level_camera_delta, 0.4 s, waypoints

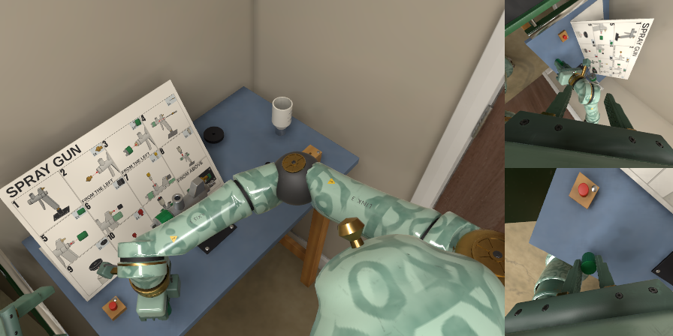R -182 854 332, 0 100 1, -4 -1 100, 26. L -274 580 210, 17 64 75, -18 -73 66, 60. Base. Camera 905, 0 78 63, 100 0 0

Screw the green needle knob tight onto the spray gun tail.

R546434512494501504474 L500500500 B500500500
